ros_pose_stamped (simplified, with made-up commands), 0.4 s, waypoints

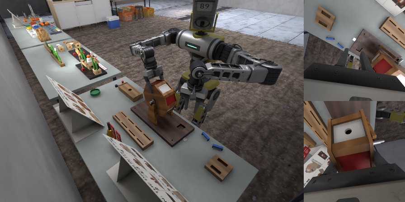R 432 32 253, 0 38 -93, -100 -1 0, 84. L 441 290 272, 0 0 -100, 34 -94 0, 36. Base. Camera 953 629 800, -49 -60 -63, -77 64 -1
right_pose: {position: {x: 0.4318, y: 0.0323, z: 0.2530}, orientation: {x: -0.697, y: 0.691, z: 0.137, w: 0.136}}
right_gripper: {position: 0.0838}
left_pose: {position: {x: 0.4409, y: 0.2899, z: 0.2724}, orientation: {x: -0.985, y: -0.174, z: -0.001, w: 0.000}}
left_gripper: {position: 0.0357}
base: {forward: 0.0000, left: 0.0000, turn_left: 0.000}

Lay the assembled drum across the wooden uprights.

right_pose: {position: {x: 0.4315, y: 0.0316, z: 0.2455}, orientation: {x: -0.696, y: 0.690, z: 0.139, w: 0.138}}
right_gripper: {position: 0.0437}
left_pose: {position: {x: 0.4406, y: 0.2898, z: 0.2727}, orientation: {x: -0.985, y: -0.174, z: -0.002, w: 0.000}}
base: {forward: 0.0002, left: 0.0000, turn_left: 0.000}
